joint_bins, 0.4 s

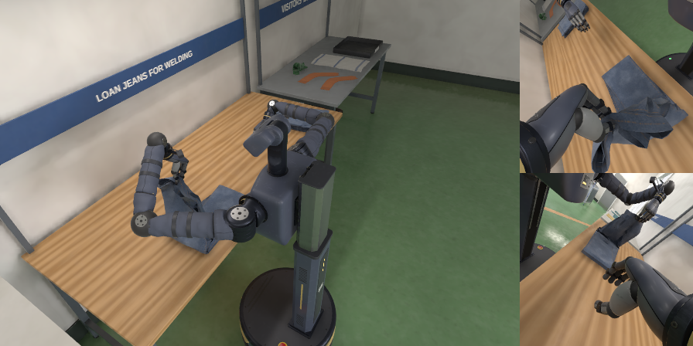R joints 54 89 -53 90 141 -90 -89, 390 -420 163, 0 25 -97, 0 97 25, 46, tips 15 16 124, 21 77 125, 4 77 126, -12 78 122, -27 79 109. L joints 92 36 -59 99 107 -101 -21, 458 125 294, 0 26 -96, 0 96 26, 3, tips 14 -29 123, 21 -46 124, 3 -47 125, -13 -47 122, -28 -49 110. Torso joints 624. Base. Camera -436 824 1184, 44 -64 -63, -84 -54 -4

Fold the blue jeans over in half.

129 128 129 128 128 127 129 122 128 128 128 128 128 128 128 128 128 128 128 128 128 128 128 136 97 109 119 116 130 145 0 128 128 128 128 128 128 128 128 128 128 128 128 128 128 128 126 128 128 128
